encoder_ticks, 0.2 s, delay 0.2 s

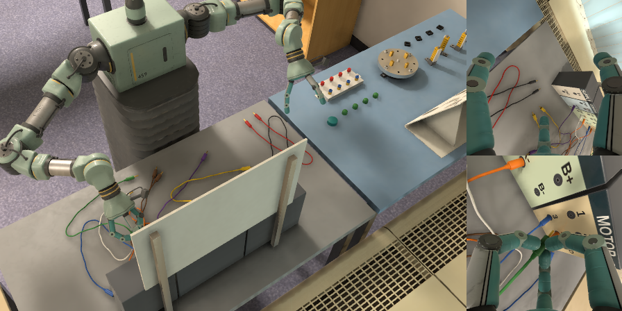R joints 58 64 -58 116 71 -79 130, 577 -337 982, 68 6 -73, 43 -84 34, 10, tips 0 -14 131, 9 5 131, -12 8 132. L joints 83 82 -71 127 87 -75 -115, 509 380 1099, 73 -9 -67, 67 -7 74, 142, tips 0 82 147, 71 -41 147, -71 -41 147. Torso joints 380. Base. Camera 1300 -538 2317, -49 37 -79, 57 82 3
2710,2774,1390,3368,2858,1147,3522,10,0,-14,131,9,5,131,-12,8,132,2996,2980,1244,3494,3035,1192,744,142,0,82,147,71,-41,147,-71,-41,147,380,0,0,2048

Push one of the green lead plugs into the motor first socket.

2727,2689,1384,3268,2807,1104,3571,0,0,-5,124,7,4,130,-3,-4,122,2996,2981,1244,3496,3036,1192,744,142,0,82,147,71,-41,147,-71,-41,147,380,0,0,2048
